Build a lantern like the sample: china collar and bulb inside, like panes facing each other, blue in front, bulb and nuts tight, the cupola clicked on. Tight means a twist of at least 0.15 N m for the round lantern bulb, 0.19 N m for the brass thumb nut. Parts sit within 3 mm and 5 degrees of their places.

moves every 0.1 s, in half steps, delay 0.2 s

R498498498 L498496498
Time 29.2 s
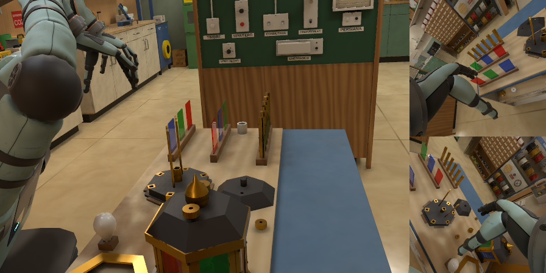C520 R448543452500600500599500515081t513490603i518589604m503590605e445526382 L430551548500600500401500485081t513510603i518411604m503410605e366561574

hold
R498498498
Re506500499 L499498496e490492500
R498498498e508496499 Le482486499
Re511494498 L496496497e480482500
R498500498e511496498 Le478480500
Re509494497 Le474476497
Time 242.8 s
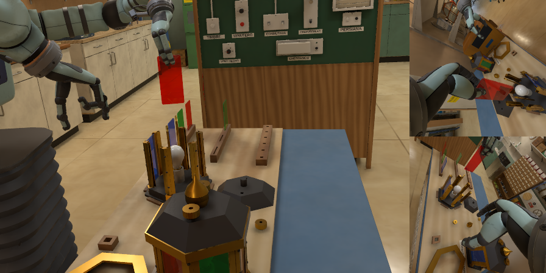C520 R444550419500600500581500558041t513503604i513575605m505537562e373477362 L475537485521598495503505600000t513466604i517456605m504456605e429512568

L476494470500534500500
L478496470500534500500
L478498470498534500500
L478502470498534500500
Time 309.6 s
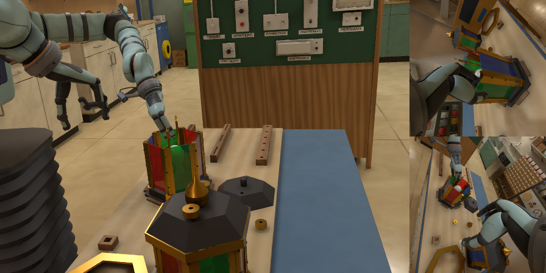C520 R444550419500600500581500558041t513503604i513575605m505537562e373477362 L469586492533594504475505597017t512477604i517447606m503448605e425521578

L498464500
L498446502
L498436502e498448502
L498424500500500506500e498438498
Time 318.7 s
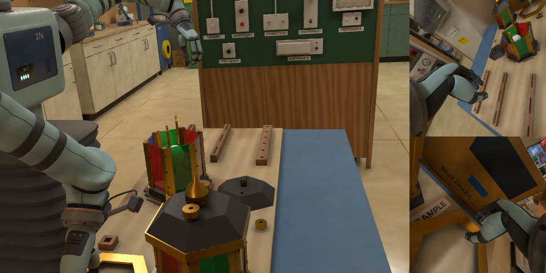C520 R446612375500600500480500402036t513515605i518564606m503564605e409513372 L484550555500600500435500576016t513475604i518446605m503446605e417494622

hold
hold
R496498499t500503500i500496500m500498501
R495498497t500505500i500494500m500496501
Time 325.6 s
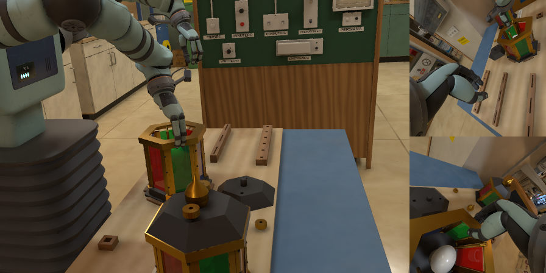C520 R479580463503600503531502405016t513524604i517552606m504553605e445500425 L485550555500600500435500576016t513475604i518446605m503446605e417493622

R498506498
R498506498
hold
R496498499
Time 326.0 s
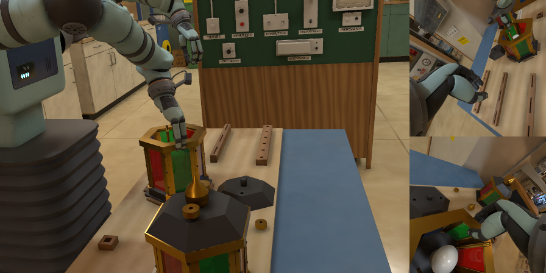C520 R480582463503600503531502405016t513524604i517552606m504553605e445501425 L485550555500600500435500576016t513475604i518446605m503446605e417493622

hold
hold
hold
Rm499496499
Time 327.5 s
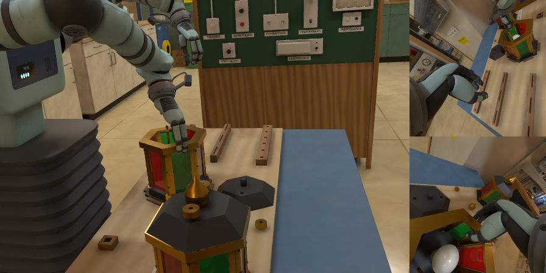C520 R479583463503600503531502405031t513517605i518561606m504560605e445502425 L485550555500600500435500576016t513475604i518446605m503446605e417493622

hold
R498486498
R498466498
R514454498498494502500
R538452499497484505500
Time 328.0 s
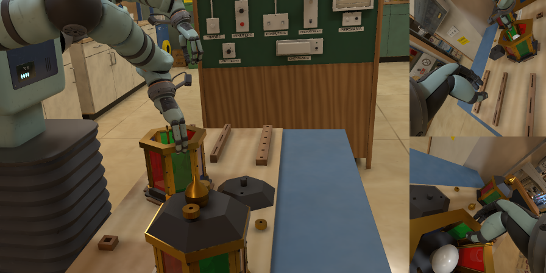C520 R479582463503600503531502405032t513517605i518562606m503561605e445501425 L485550555500600500435500576016t513475604i518446605m503446605e417493622

R560466504495474509500
R570488504494470509500
R573504501494470509500
R571514502493468507500e511534528
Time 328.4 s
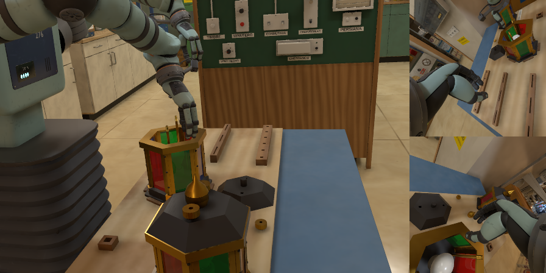C520 R487574463498600501542502409032t513517605i518562606m503561605e444496427 L485550555500600500435500576016t513475604i518446605m503446605e417493622

R570524504493468507500e512548530
R570534504493470507500
R565542503493472505500
R555556502494474503500
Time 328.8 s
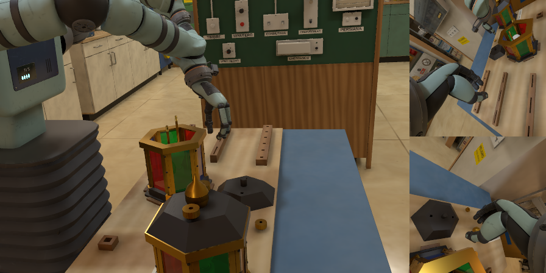C520 R503577464491599494562501421032t513517605i518562606m503561605e447503434 L485550555500600500435500576016t513475604i518446605m503446605e417494622

R537560502496482501500
R516556499498490498500
R502548498
R496544499
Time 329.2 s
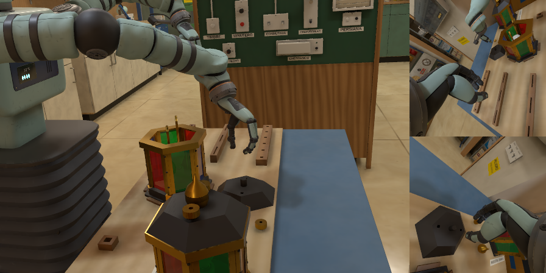C520 R516588465487598488574501433032t513517605i518562606m503561605e448516443 L485550555500600500435500576016t513475604i518446605m503446605e417494622

R496540499
R498536498
R498524500
R496510499
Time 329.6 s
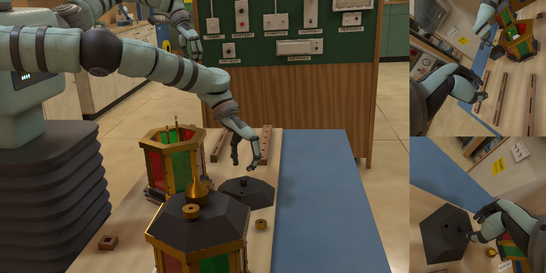C520 R516599464488598487575501434032t513517605i518562606m503561605e447525446 L485550555500600500435500576016t513475604i518446605m503446605e417494622

hold
hold
hold
R497510496
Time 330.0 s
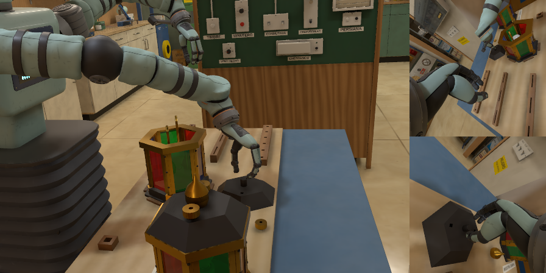C520 R516603465488598487575500434032t513517605i518562606m503561605e446528447 L485550555500600500435500576016t513475604i518446605m503446605e417494622

R495522497500502498500
R495526497
R495522497
R495512497
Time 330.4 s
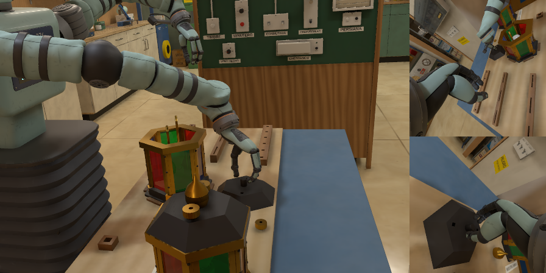C520 R516606464489599487575500434032t513517605i518562606m503561605e446530448 L485550555500600500435500576016t513475604i518446605m503446605e417494622

hold
hold
hold
R496500499500500502500t500506500i500493500m500495500
hold
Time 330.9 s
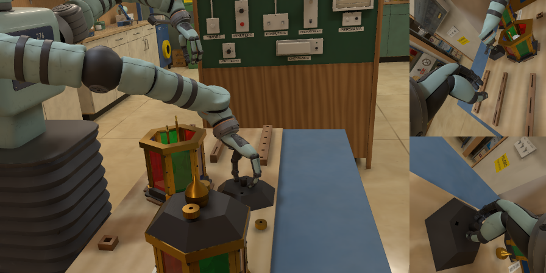C520 R516609464489599487575499434032t513517605i518561606m503561605e445533449 L485550555500600500435500576016t513475604i518446605m503446605e417494622

R494502499t500506500m500495500
Rt500505500i500492499m500495500
Rt500504500i500492499m500495500
Rt500504500i500492499m500495500
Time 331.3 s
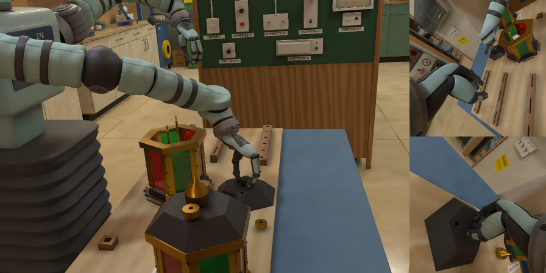C520 R516609464489598487575500434022t513522605i518557606m503557605e445533450 L485550555500600500435500576016t513475604i518446605m503446605e417494622

Ri500494500m500495500
Rt500499500i500494500m500495500
Ri500499500m500495500
Rm500494500
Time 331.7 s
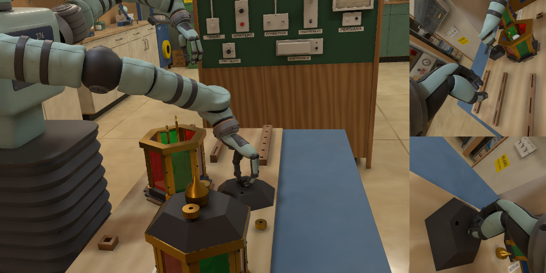C520 R516609464489598487575500434013t513526605i517551606m503551605e445533450 L485550555500600500435500576016t513475604i518446605m503446605e417494622

Rt500507498i500494498m500499499
Rt501513497i500490497m501497498
R494502499t501518494i499486495m501496496
Rm500495497
R496498499
R495484497
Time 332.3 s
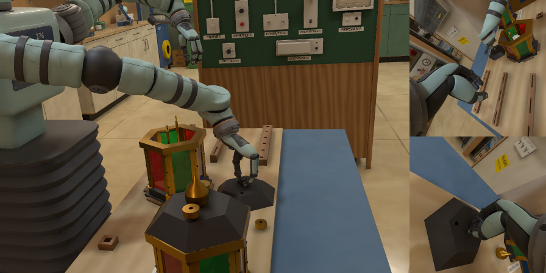C520 R516609464489598487575500434009t513526604i518549606m504547605e445533450 L485550555500600500435500576016t513475604i518446605m503446605e417494622

R495464497t501513496i500489496
R495442497t501512496i500490496m501496498
R496430499t502513496i500488496
R496426499t502515495i500488495m501495498
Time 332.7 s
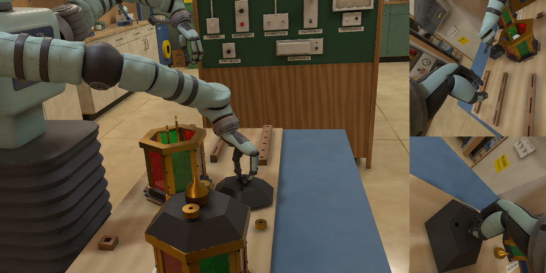C520 R516606464488598487575500434009t512527604i517549606m503547605e446530448 L485550555500600499435500576016t513475604i518446605m503446605e417494622

R498426498t502516495i500487495
R498428498
R498428498
R498428498
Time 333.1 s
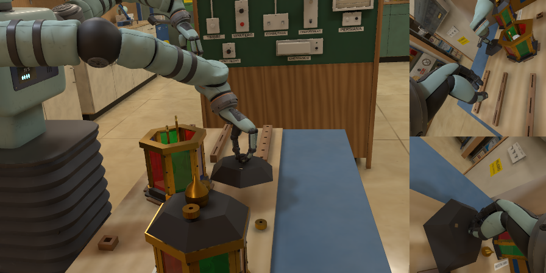C520 R516591464489599487575500434009t513527604i518548606m503548605e447517443 L485550555500600499435500576016t513475604i518446605m503446605e417494622

R494428499e498462490
R482424503
R469420508
R448426515
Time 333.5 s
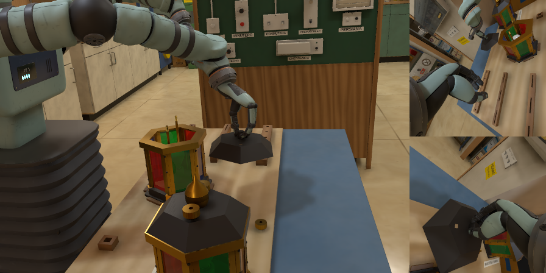C520 R516576464489599487575500434008t512527604i519547605m504548605e447507440 L485550555500600499435500576016t513475604i518446605m503446605e417494622

R431436522t503517494
R419448525
R413458528
R410470528
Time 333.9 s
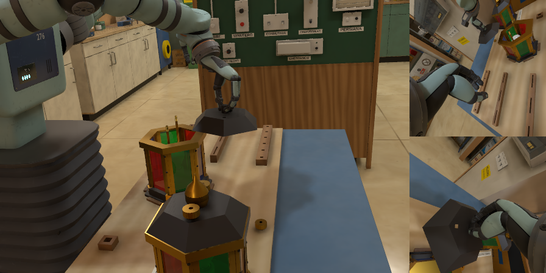C520 R506561468489599487575500434008t512527604i519547605m504548605e444492436 L485550555500600499435500576016t513475604i518446605m503446605e417494622

R408480529
R410498528t504516494e495486505
R419518526
R444536518
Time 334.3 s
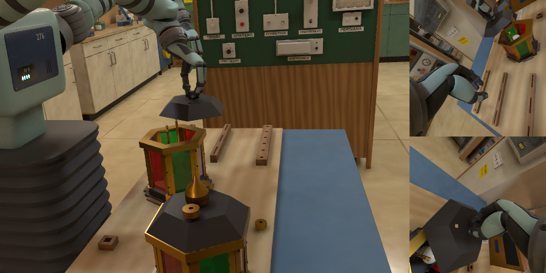C520 R487555474489599487575500434008t512527604i519547605m504548605e440482434 L485550555500600499435500576016t513475604i518446605m503446605e417494622

R473546507
R490544502500502502500
R496532499
R496516499
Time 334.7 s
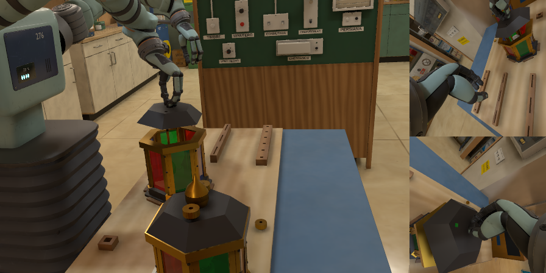C520 R475562478489599487575500434008t513527604i519547606m504548605e441484436 L485550555500600500435500576016t513475604i518446605m503446605e417494622

hold
hold
R498496498
hold
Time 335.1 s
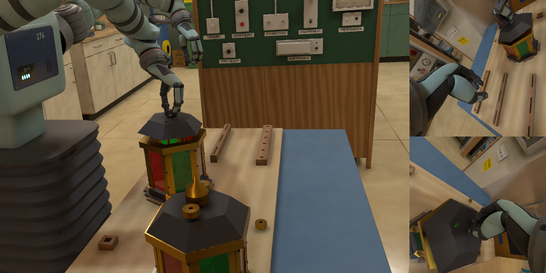C520 R475567478488598487574500433008t513527604i519547606m504548605e443487437 L485550555500600500435500576016t513475604i518446605m503446605e417494622

R500498498500502498500
R497498496499504496500
R497498496499506494500
R498498498499506494500
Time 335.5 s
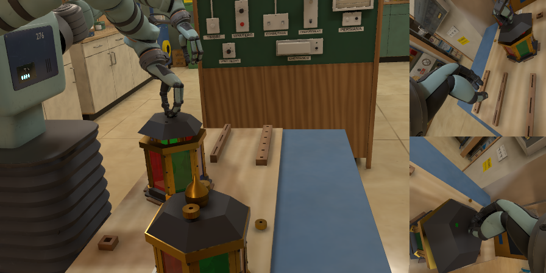C520 R475567478488598487574500433008t513527604i519547606m504548605e443488437 L485550555500600500435500576016t513475604i518446605m503446605e417494622

R498498498499506494500
R498498498499506494500
Rt504516495i497487495
hold
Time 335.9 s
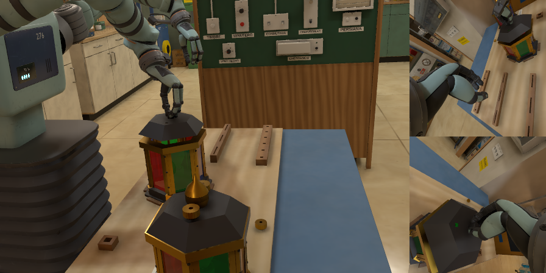C520 R475567478492599487571496430008t513527604i519547606m504548605e443488438 L485550555500600500435500576016t513475604i518446605m503446605e417494622

hold
Rm500497498
R496496501502498500500
R496498501
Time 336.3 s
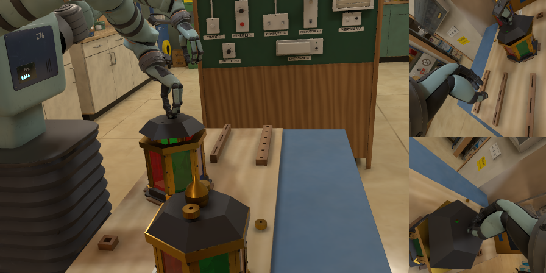C520 R475567478493599487570495429008t516527604i516548606m504546605e443488439 L485550555500600500435500576016t513475604i518446605m503446605e417494622

R496504499500498500500t499516494i501486494m500498499
R498506498
R498506498
R498510498
